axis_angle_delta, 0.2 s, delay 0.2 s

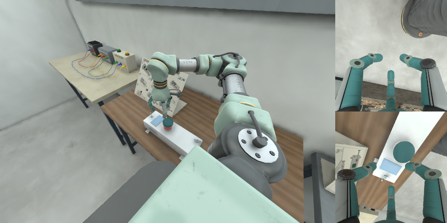R 396 -337 171, -1 0 -100, -3 100 0, 74, tips 0 -45 146, 39 22 146, -38 23 146. L 322 341 159, 0 0 -100, -61 -79 0, 45, tips 0 31 147, 26 -15 147, -26 -16 146. Base. Head -46 46. Camera 80 -58 592, 49 -50 -72, -72 -70 0

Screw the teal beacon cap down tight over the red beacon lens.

right position: 5.5 -0.8 -0.8; rotation: 0.07 -1.00 -0.01 0.5; gripper: 7.8; thumb: 0.0 -0.1 0.0; index: 0.1 0.1 0.0; middle: -0.2 0.1 0.0
left position: 0.1 0.0 0.0; gripper: 4.6; thumb: 0.0 0.0 0.0; index: 0.0 0.0 0.0; middle: 0.0 0.0 0.0
base: 0.0 0.0 0.0
